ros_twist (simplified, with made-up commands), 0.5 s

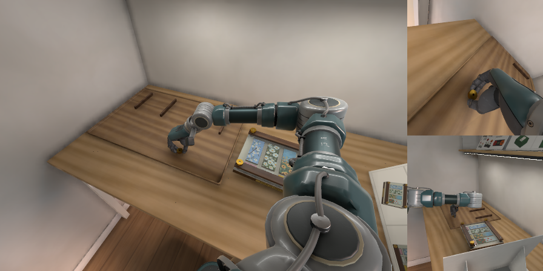R 518 -237 20, -1 0 -100, 80 60 0, 21, tips 15 28 125, 24 64 125, 7 63 126, -10 40 66, -21 39 60. Base. Head -38 46. Camera 116 -54 557, 55 -42 -72, -61 -79 0

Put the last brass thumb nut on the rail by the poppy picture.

twist: {linear: {x: -0.003, y: -0.003, z: 0.064}, angular: {x: 0.00, y: 0.01, z: 0.02}}
gripper: {position: 0.004}
thumb: {thumb_x: 0.002, thumb_y: 0.018, thumb_z: -0.005}
index: {index_x: -0.001, index_y: -0.007, index_z: -0.001}
middle: {middle_x: 0.000, middle_y: -0.005, middle_z: -0.002}
ring: {ring_x: 0.000, ring_y: 0.000, ring_z: -0.006}
little: {little_x: -0.001, little_y: 0.000, little_z: -0.006}
cmd_vel: {linear: {x: 0.000, y: 0.000}, angular: {z: 0.000}}
head: {pan: 0.00, tilt: 0.00}
